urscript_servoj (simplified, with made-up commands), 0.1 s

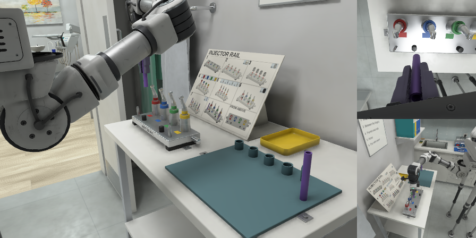R joints 5 115 -86 79 -66 99 70, 680 345 218, -1 -1 -100, 12 -99 1, 14. Torso joints 612. Base. Camera 155 -544 370, 57 76 -32, 79 -61 -5
servoj([0.0790, 2.0022, -1.5071, 1.3726, -1.1512, 1.7205, 1.2213])
rq_move(223)
set_torso([0.612])
set_base([0.000, 0.000, 0.0000])

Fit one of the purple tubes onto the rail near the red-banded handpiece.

servoj([-0.0372, 1.9617, -1.5655, 1.3061, -1.1907, 1.6804, 1.2482])
rq_move(234)
set_base([0.000, 0.000, -0.0001])
